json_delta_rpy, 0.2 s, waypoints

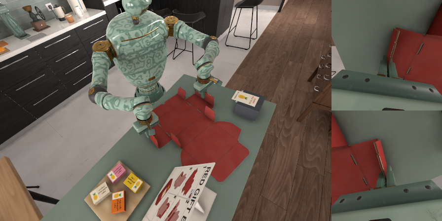R 633 -253 36, 0 -7 -100, 12 -99 7, 2. L 585 139 36, -1 9 -100, 12 -99 -9, 2. Base. Camera 1055 -320 674, -60 26 -76, 52 85 -12

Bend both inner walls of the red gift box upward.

{"right": {"position": {"x": -1.1, "y": 9.2, "z": 2.1}, "rotation": {"roll": -9.0, "pitch": -1.1, "yaw": 0.6}, "grip": 0.03}, "left": {"position": {"x": 1.4, "y": -9.4, "z": 3.0}, "rotation": {"roll": 8.9, "pitch": 1.3, "yaw": -0.2}, "grip": 0.03}}
